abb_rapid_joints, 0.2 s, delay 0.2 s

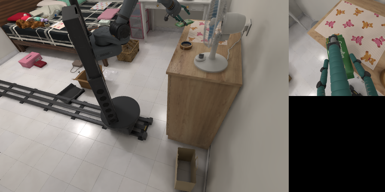R joints 51 -69 32 103 -94 6 66, 721 37 1053, 71 14 -69, 50 -79 36, 89. Torso joints 792. Base. Camera 2 -1104 1632, 17 64 -75, 93 -35 -9
MoveAbsJ [50.7,-69.2,31.6,102.8,-93.9,6.4,66.2], vmax, fine, tool0;
g_MoveTo 88.5;
Set_torso [792.5];
Set_base [0.0,0.0,0.0];

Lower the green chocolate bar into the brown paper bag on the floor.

MoveAbsJ [56.1,-85.7,22.5,117.2,-93.9,27.4,76.6], vmax, fine, tool0;
g_MoveTo 74.9;
Set_torso [793.6];
